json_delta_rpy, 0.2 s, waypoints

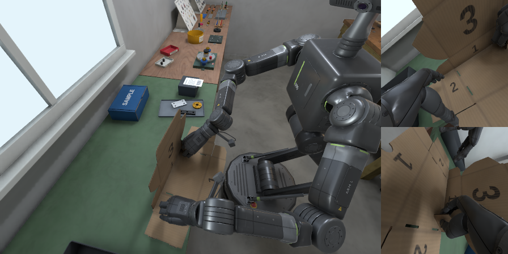R 524 190 831, 43 -24 -87, 53 85 3, 0, tips 15 42 121, 24 55 124, 9 53 122, -10 43 56, -22 41 51. L 509 451 863, 2 -9 -100, -98 21 -4, 96, tips 15 12 123, 21 -104 125, 4 -106 125, -13 -107 122, -27 -101 104. Base. Camera 457 626 1489, 8 -66 -74, -99 -12 0

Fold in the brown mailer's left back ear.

{"right": {"position": {"x": -0.3, "y": -4.1, "z": -14.5}, "rotation": {"roll": -0.6, "pitch": 1.1, "yaw": -0.1}, "thumb": {"thumb_x": 4.4, "thumb_y": 31.1, "thumb_z": -17.3}, "index": {"index_x": -4.3, "index_y": -17.3, "index_z": -8.7}, "middle": {"middle_x": -4.2, "middle_y": -13.9, "middle_z": -7.4}, "ring": {"ring_x": -0.1, "ring_y": 0.3, "ring_z": -0.2}, "little": {"little_x": 0.4, "little_y": 0.0, "little_z": 0.0}}, "left": {"position": {"x": 14.0, "y": 42.6, "z": 5.2}, "rotation": {"roll": -0.3, "pitch": 1.7, "yaw": 0.0}, "thumb": {"thumb_x": 0.1, "thumb_y": 0.0, "thumb_z": 0.2}, "index": {"index_x": 0.0, "index_y": -1.5, "index_z": -0.2}, "middle": {"middle_x": 0.0, "middle_y": -0.2, "middle_z": 0.0}, "little": {"little_x": -0.6, "little_y": -2.8, "little_z": -1.8}}, "base": {"forward": -0.1, "left": 0.1, "turn_left": 0.0}}
